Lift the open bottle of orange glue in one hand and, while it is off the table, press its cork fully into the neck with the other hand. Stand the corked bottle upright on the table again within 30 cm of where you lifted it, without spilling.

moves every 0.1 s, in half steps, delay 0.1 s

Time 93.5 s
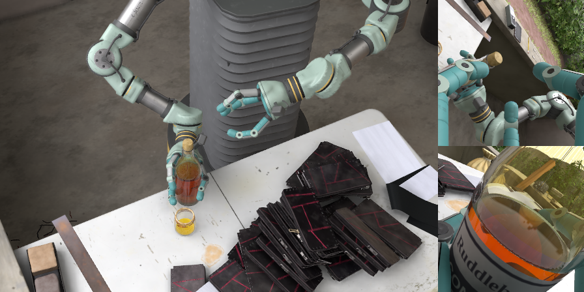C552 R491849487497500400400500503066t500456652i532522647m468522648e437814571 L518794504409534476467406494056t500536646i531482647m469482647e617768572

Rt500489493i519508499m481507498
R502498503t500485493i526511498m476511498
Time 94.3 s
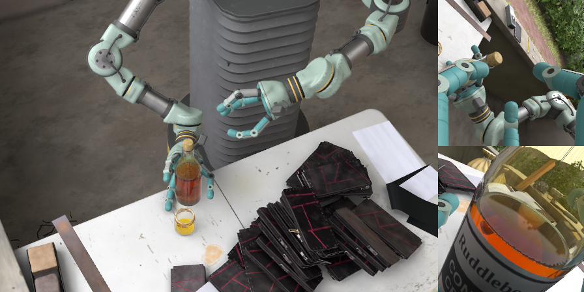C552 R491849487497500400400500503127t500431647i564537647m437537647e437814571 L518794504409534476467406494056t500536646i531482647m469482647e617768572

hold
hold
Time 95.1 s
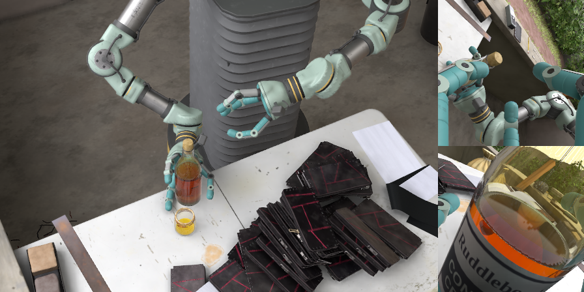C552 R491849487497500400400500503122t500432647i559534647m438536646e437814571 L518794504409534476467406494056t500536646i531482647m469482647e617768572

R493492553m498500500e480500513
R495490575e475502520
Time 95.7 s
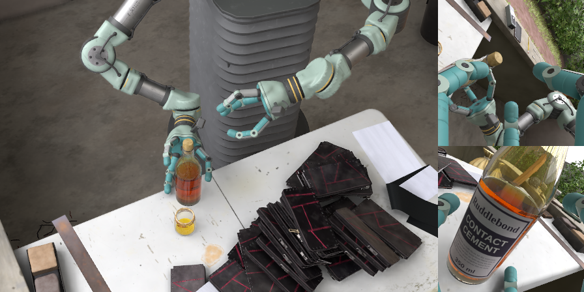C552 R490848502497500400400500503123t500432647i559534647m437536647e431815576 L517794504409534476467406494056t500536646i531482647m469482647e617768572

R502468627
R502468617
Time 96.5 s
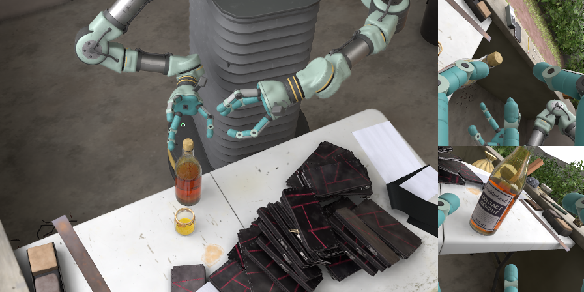C552 R491842530497500400400500503120t500432647i559534647m441534647e426820589 L518794504409534476467406494056t500536646i531482647m469482647e617768572

hold
hold
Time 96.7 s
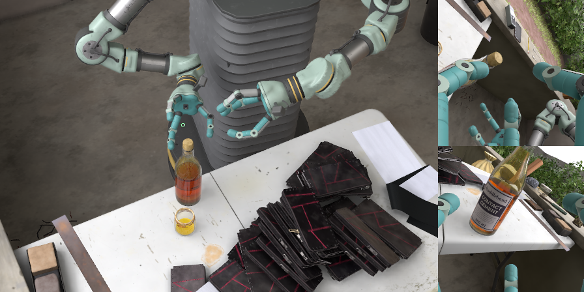C552 R491841530497500400400500503120t500432647i559534647m441534647e426819589 L518794504409534476467406494056t500536646i531482647m469482647e617768572

hold
hold
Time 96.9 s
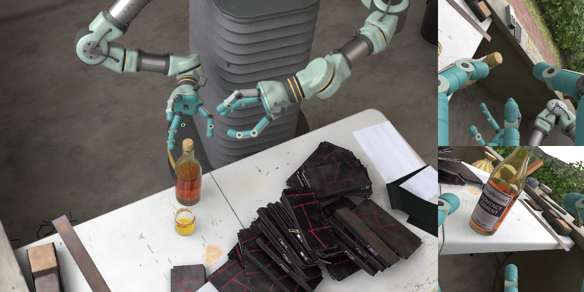C552 R491842530497500400400500503120t500432647i559534647m441534647e426819589 L517794504409534476467406494056t500536646i531482647m469482647e617768572

hold
hold
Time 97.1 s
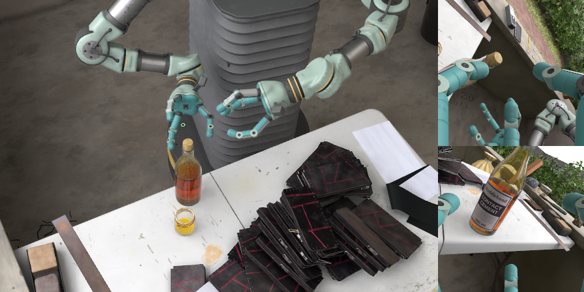C552 R491842530497500400400500503120t500432647i559534647m441534647e426819589 L517794504409534476467406494056t500536646i531482647m469482647e617768572

hold
hold
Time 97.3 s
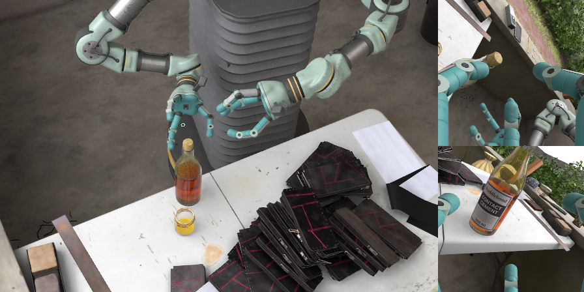C552 R491842530497500400400500503120t500432647i559534647m441534647e426819589 L518794504409534476467406494056t500536646i531482647m469482647e617768572

hold
hold
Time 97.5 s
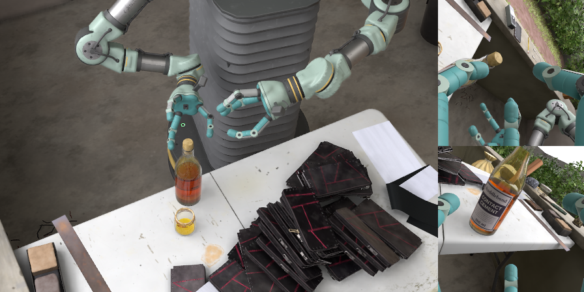C552 R491842530497500400400500503120t500432647i559534647m441534647e426819589 L518794504409534476467406494056t500536646i531482647m469482647e617768572

done
